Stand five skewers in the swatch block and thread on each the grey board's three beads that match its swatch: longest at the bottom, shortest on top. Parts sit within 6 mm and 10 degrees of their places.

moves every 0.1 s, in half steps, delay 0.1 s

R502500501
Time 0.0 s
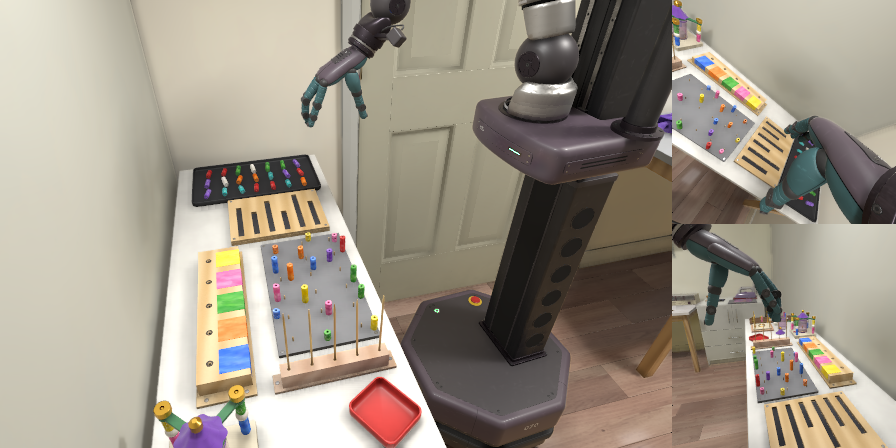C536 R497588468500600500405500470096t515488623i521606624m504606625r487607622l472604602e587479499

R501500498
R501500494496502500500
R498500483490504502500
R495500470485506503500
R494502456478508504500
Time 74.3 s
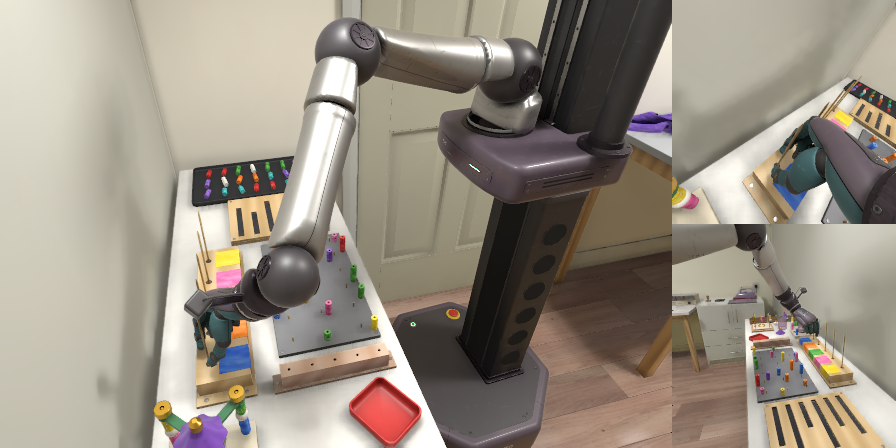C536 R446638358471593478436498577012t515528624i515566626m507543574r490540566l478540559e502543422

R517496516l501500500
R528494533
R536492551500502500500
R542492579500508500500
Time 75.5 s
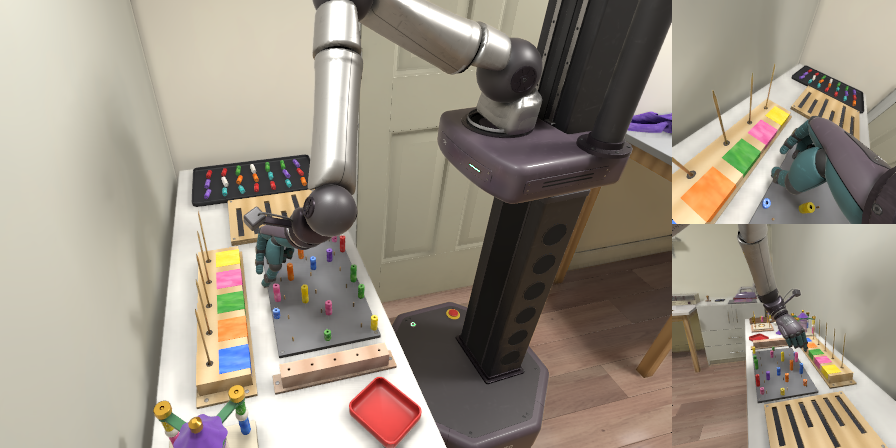C536 R463636402467593486460499592012t515528624i515566626m507544574r490540566l479539559e500526444

R527496589499530497500
R520498565501528498500
R515498544501522498500
R508504527501514498500
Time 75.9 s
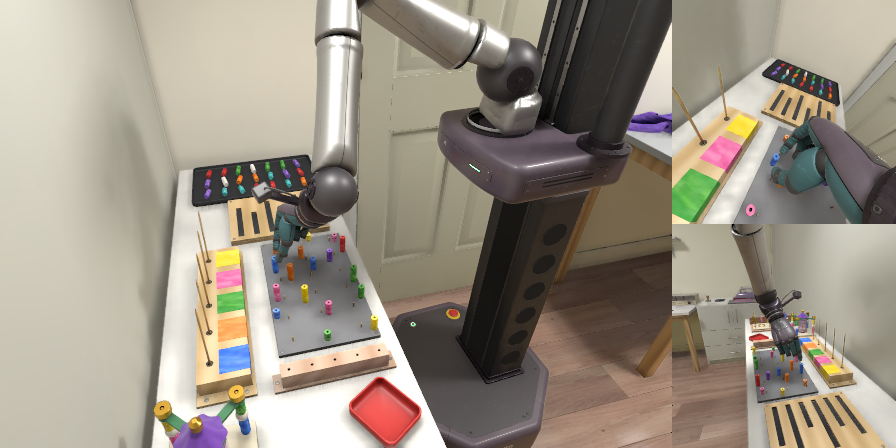C536 R468635417466594492477500597012t515528624i515566626m507544574r490540566l479539559e501523453

R503508515
R500510509
R500508504
hold
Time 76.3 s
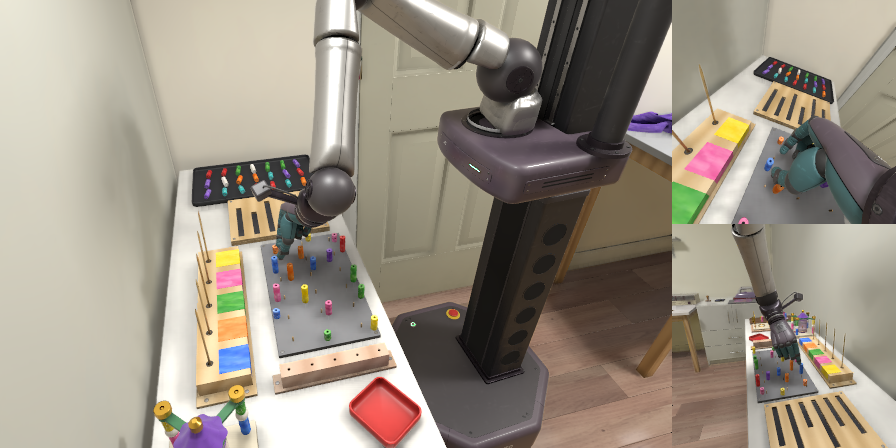C536 R468637420466594494481500598012t515528624i515566626m507544574r490540566l479539559e500523454

hold
R502500501
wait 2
R497506501
R491514500
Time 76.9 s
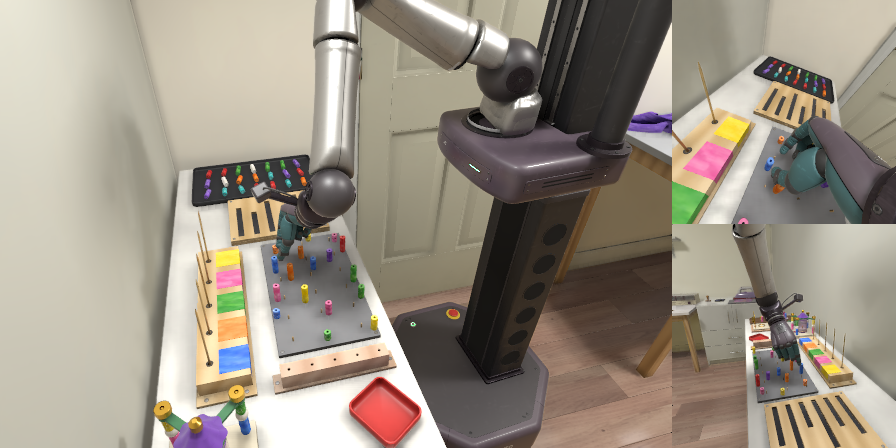C536 R468637420466594494481500598012t515528624i515566626m507544574r490540566l479539559e500524454

R488524498
R488530498
R489532499
R493530501
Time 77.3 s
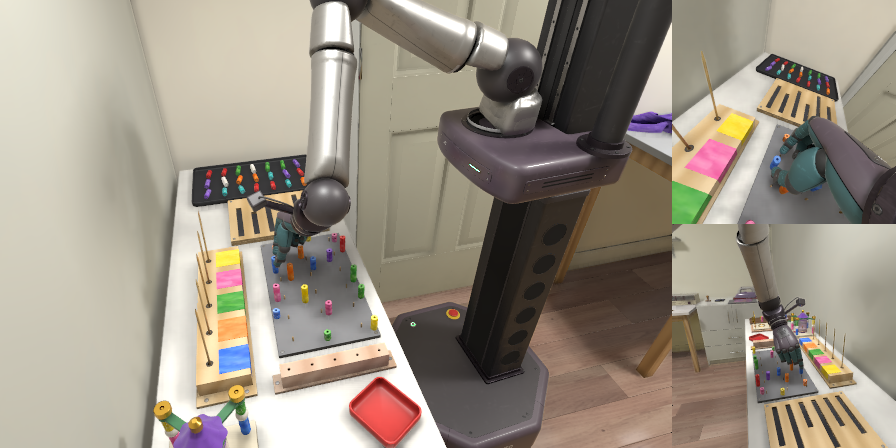C536 R466642420466594494481500598012t515528624i515566626m507544574r490540566l479539559e499527453

R497520501
R499514502
hold
hold
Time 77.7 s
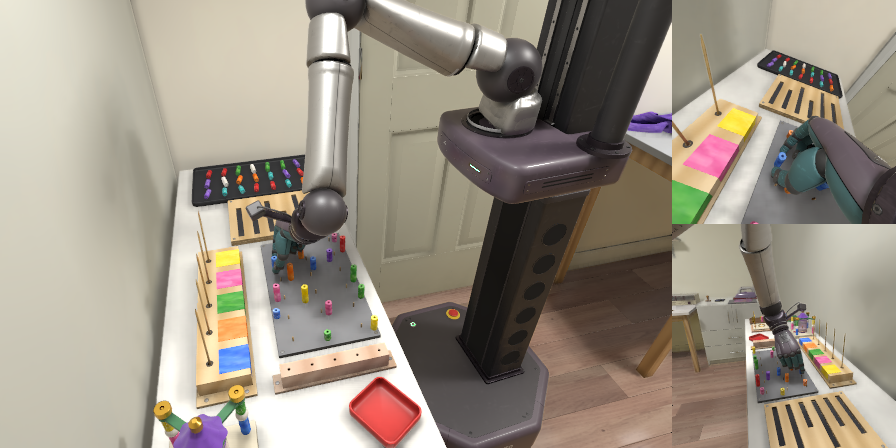C536 R465646420466594494481500598012t515528624i515566626m507544574r490540566l479539559e497531451

hold
Rt500504500i501493499
hold
Rt500504500i501494500
Rt500504500i501496500
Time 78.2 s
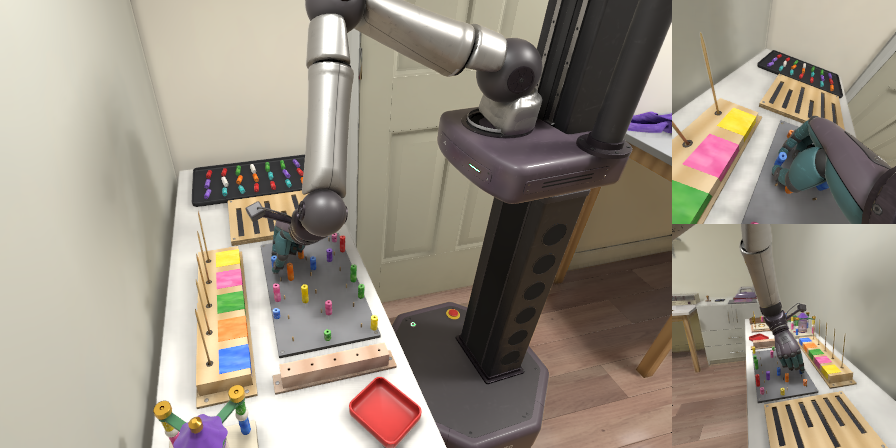C536 R465646420466594494481500598005t515531624i516559625m507544574r490540566l479539559e497531451

Ri501496500
Ri500496500
Rt500503499i500496499m500500499
Rt501507498i501493497m500500497r500500497l500500497
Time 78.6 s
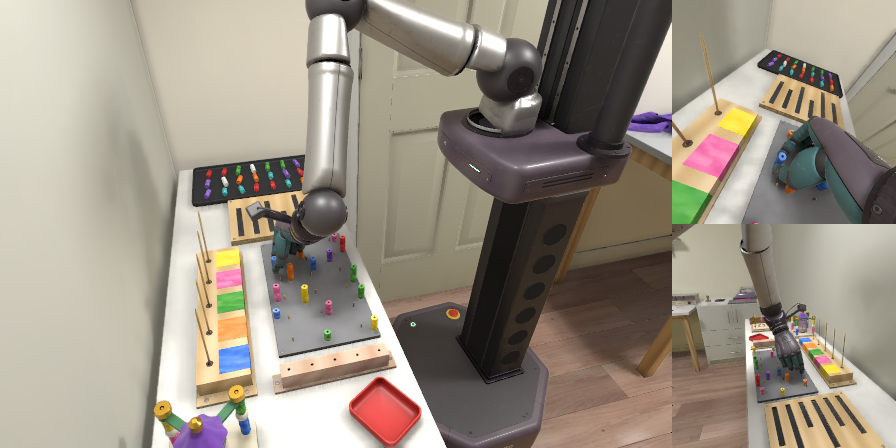C536 R465646420466594494481500598003t515533625i516557626m507544574r490540566l479539559e497531451

R502498501
R502492501t500508498i501493498m500500497r500500497
R502482501t500508498m500500497r500500497l501500498
R501466503m500500497l501501498
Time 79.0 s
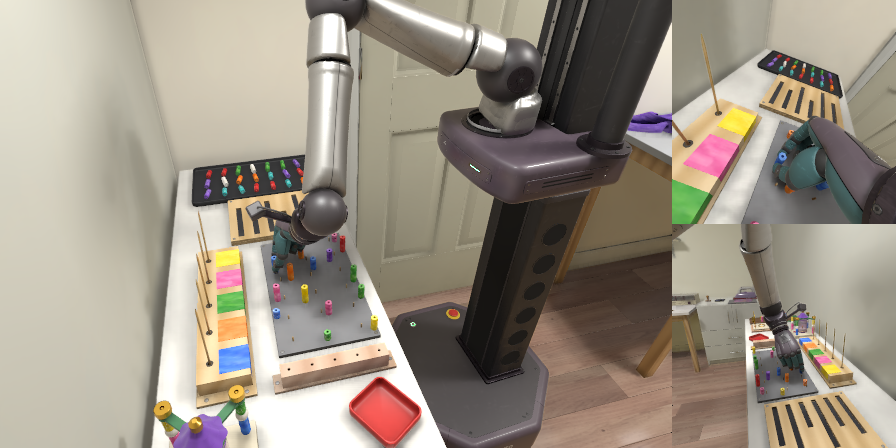C536 R465645419466594494481500598002t515534624i516557625m507544570r490540563l479540556e497531451

R502450501m500500497r500500497l500501498
R499432493
R494420477i501492497m500500497r500501498l500500498
R487422448500498500500e516468491
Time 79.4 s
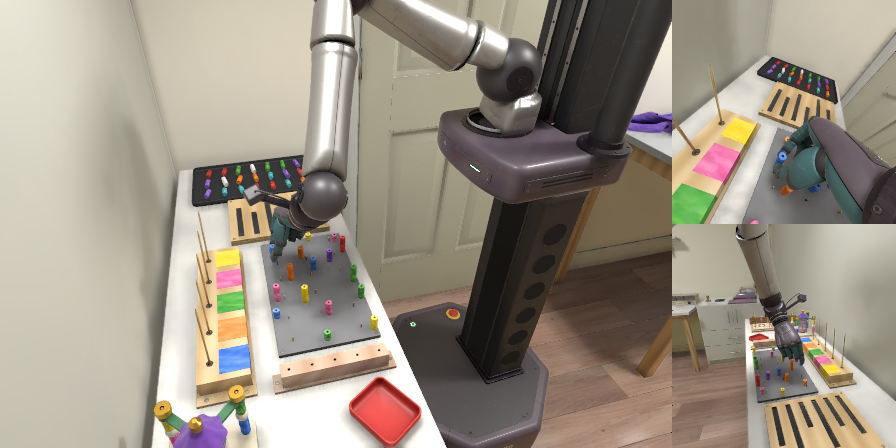C536 R465636419466594494481500598002t515534624i516557626m507544567r490540559l479541554e500525453

R480430422500496500500e511486472
R476440404500492500500i501493498m500501499r499501499l500501499e505500457
R475446394500490500500
R476448392500490500500
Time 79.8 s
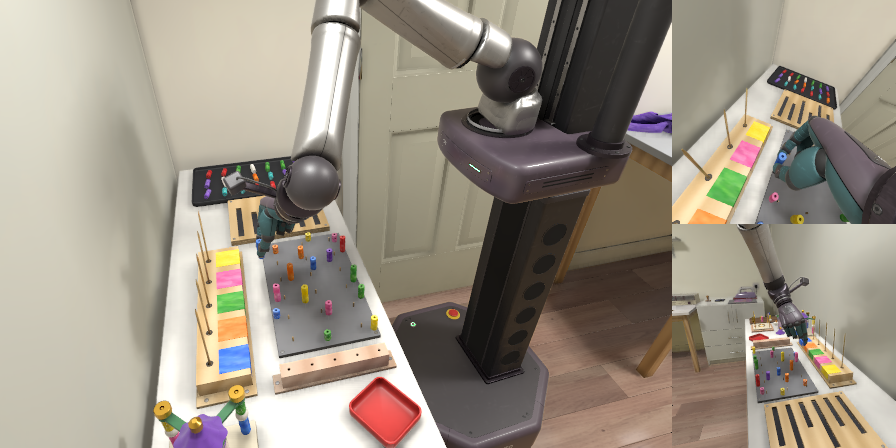C536 R461624404467594493478500598002t515534624i516557626m507545565r490541558l478541552e502521449

R475448394500490500500
R475448394499488502500
R473448393499488502500
R472450395499488502500
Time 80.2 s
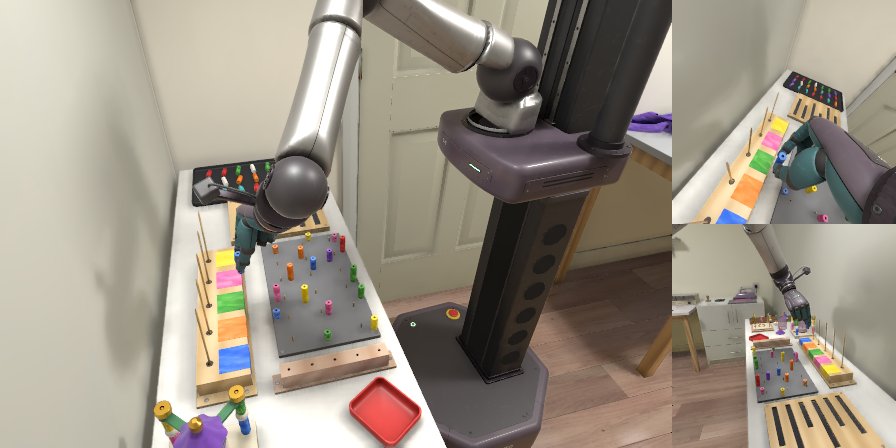C536 R456615385467594491471500596002t515534624i516557626m507545565r490541558l478541552e504522438

R473452397498490499500
R478456409498490499500
R481462424499490502500
R487472443499490502500
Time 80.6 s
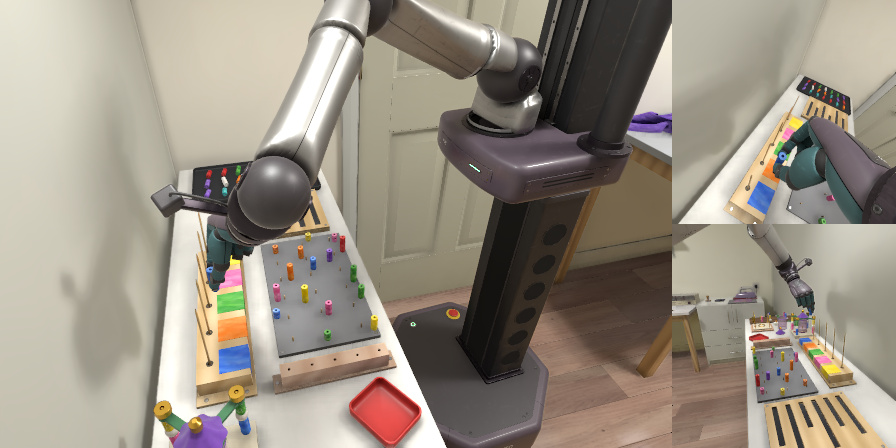C536 R452607366469594488465500594002t515534624i516557626m507545565r490541558l478541552e506526426

R491480461499492502500
R494492481
R497502496
R499508506
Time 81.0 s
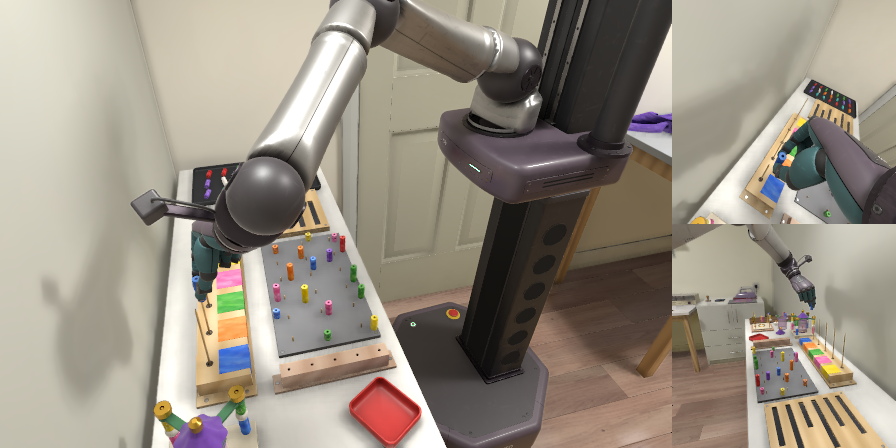C536 R450604359469594487461500592002t515534624i516557626m507545565r490541558l478541552e508529420

R501508507
hold
hold
R501498503500498500500
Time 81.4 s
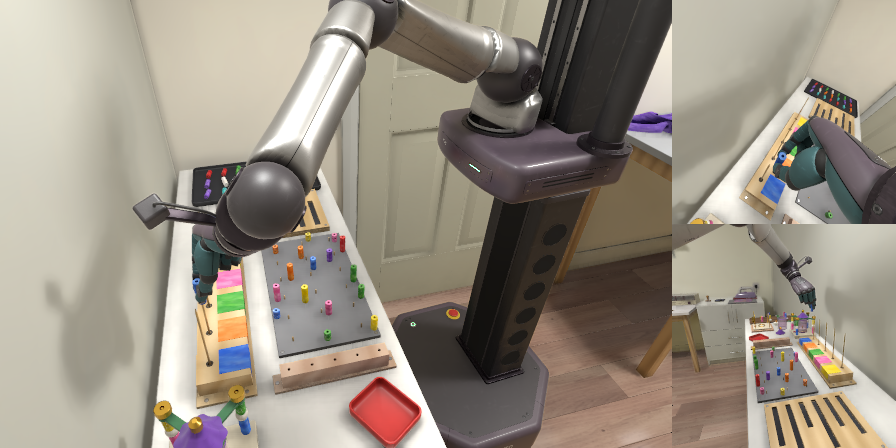C536 R450605360468594487461500592002t515534624i516557626m507545565r490541558l478541552e507529421

hold
R501498503
hold
R492502498
R485504494
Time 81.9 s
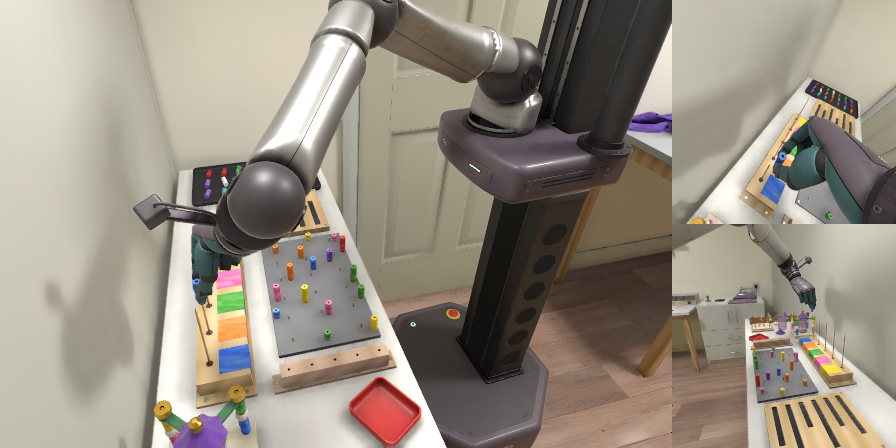C536 R449605360469594487461500592002t515534624i516557626m507545565r490541558l478541552e507529421

R485506494
R492506498
R497508501
R501510503
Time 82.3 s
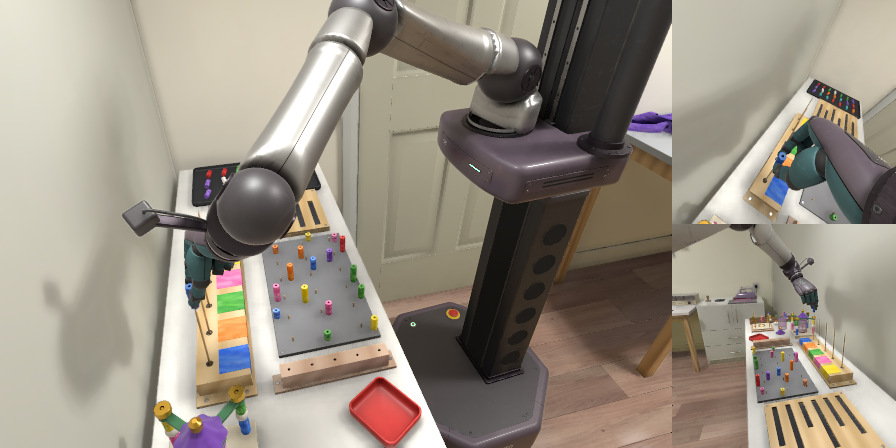C536 R447607359469594487461500592002t515534624i516557626m507545565r490541558l478541552e507532419

R501514503
R501516503
R501524503
R501532503
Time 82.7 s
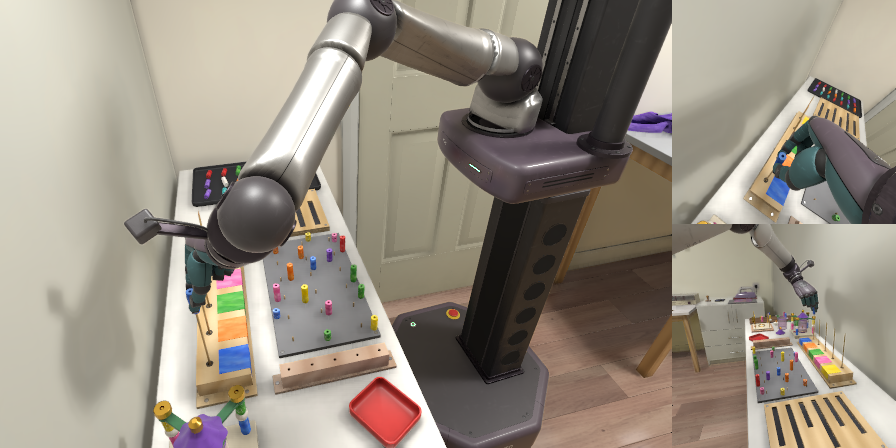C536 R447609359469594487461500592002t515534624i516557626m507545565r490541558l478541552e507533419

R501546503
R501558503
R501574503
R500584504
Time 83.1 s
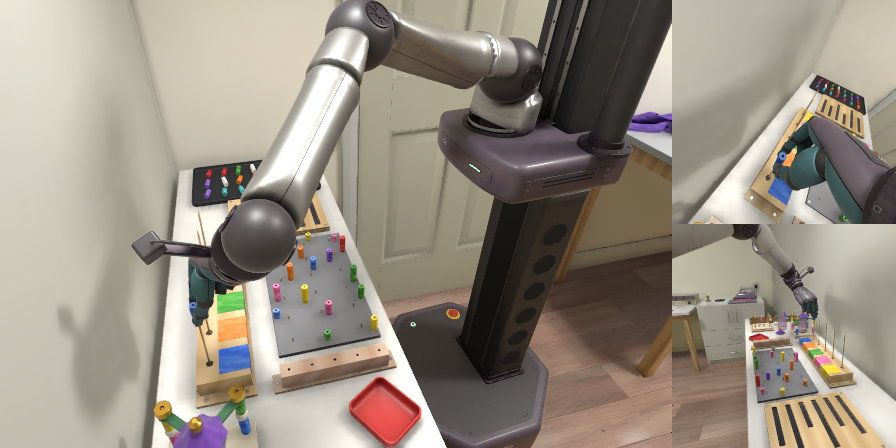C536 R447617358469594487461500592002t515534624i516557626m507545565r490541558l478541552e506537418

R498584504
R498574504
R501560503
R501546503
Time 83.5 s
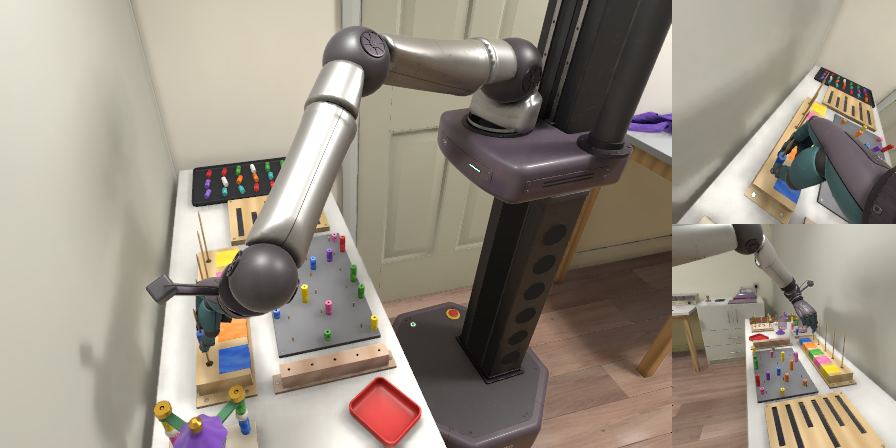C536 R446632359469594487461500592002t515534624i516557626m507545565r490541558l478541552e505546415

R501532503
R501518503
hold
R501500503
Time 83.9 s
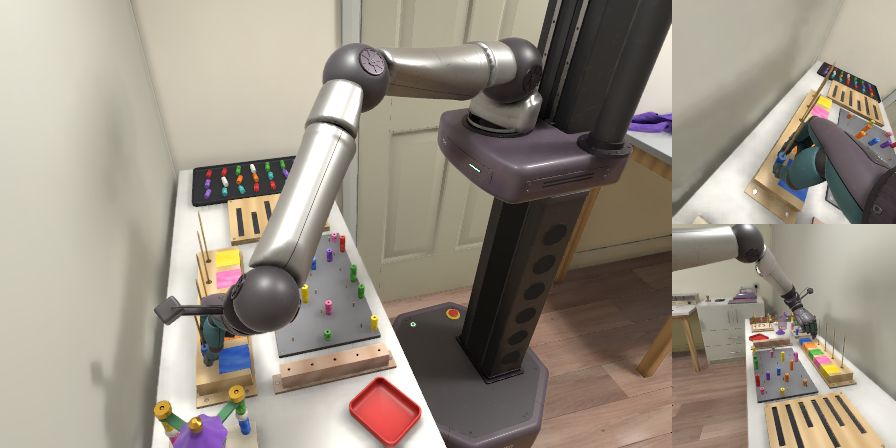C536 R446639359469594487461500592002t515534624i516557626m507545565r490541558l478541552e505551414

hold
hold
Rt501504499i501496499
Rt499500500i500500501
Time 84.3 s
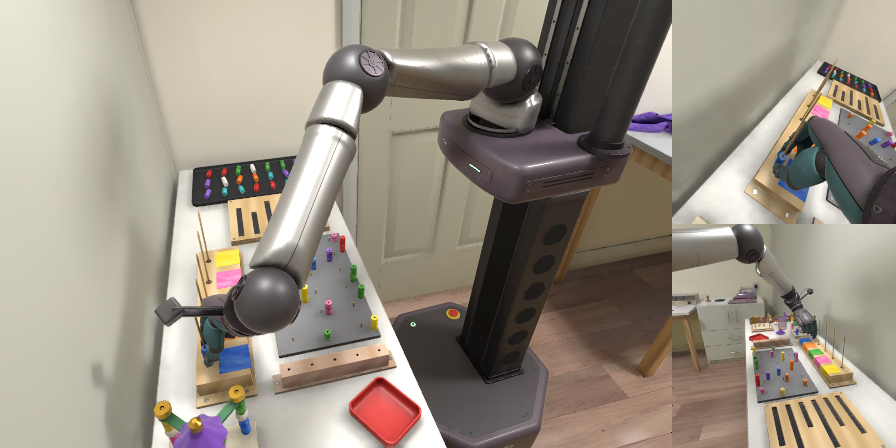C536 R446639359469594487461500592002t515534624i516556626m507545565r490541558l478541552e505551414

R503498504t500498500i500502500
Rt500496500i499504499
Rt500493500i499509499m500500502r500500502l500500502
Rt500495500m500498504r500498503l500499504
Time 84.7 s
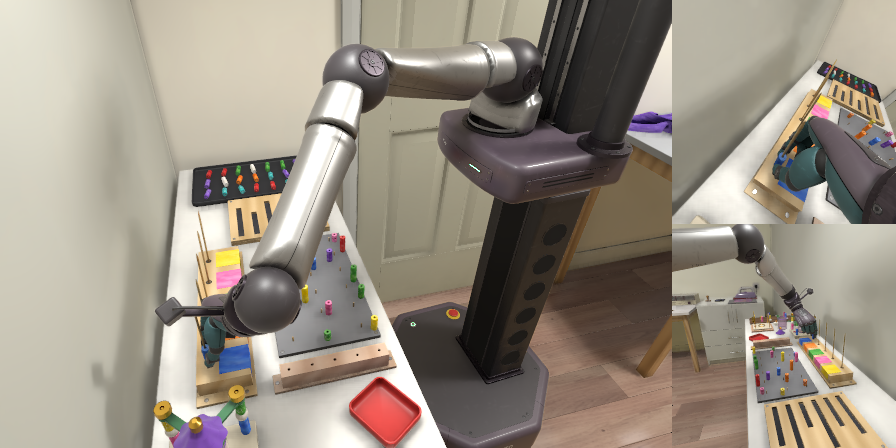C536 R446639359469594487461500592006t515531624i516558626m507545565r490541558l478541552e505551414

Rt500499500i499504500m500499503r501497504
R502498501m500498504r501498503l501498503
R505498503m500499504r500500502l501499503
R514496507r500500502l501499503
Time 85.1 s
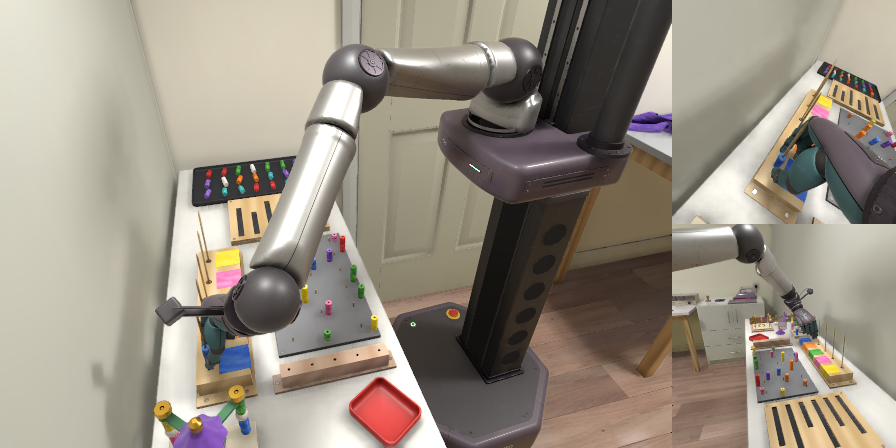C536 R446639359469594487461500592012t515528624i515566625m507543570r491539562l479539557e505551414

R526492519m499500502l500500502
R540488530m499501502r500500502
R551488554r500501501l500500501
R555490579r500501501
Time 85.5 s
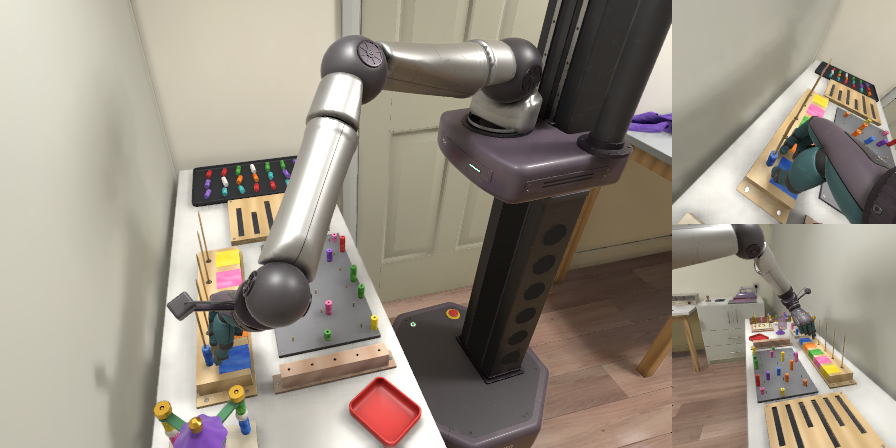C536 R450639361469594487461500592011t515528624i515566626m506542572r490539564l479539559e504547416

R557492602500498500500m500501501r500501501
R556492616500494500500
R555492622500494500500
R554492624501494498500m500500501
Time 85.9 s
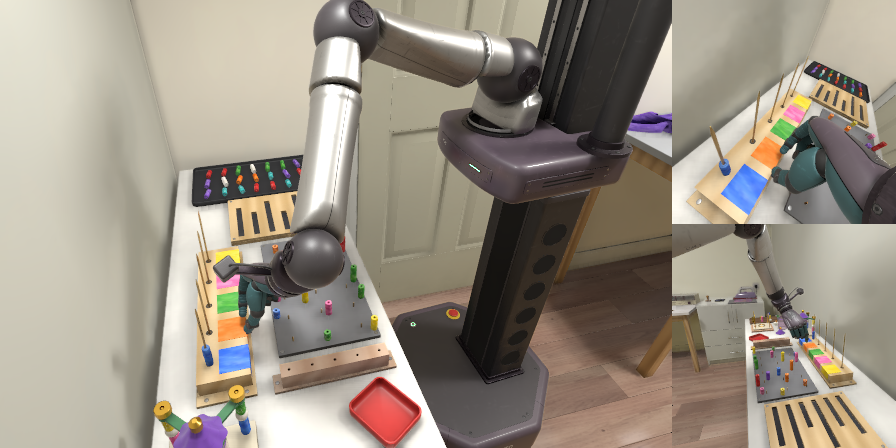C536 R460637377468594486459500591012t515528624i515566626m506543574r490540566l479539560e501535428

R554494624501494498500e499446583
R553494621501494498500
R549494612500494500500
R544494596500494500500
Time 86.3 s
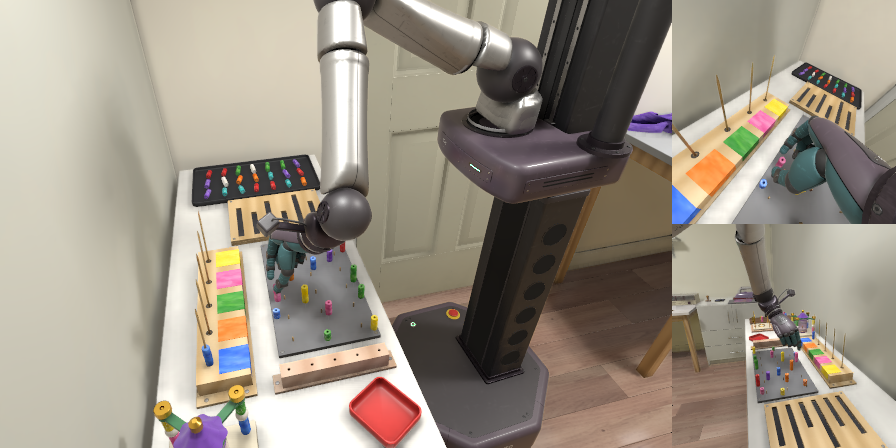C536 R469636399469594484455500590012t515528624i515566626m506543574r490540566l479539560e501525443

R535496575501494498500
R524496553501496498500
R513500534
R506506519500498500500
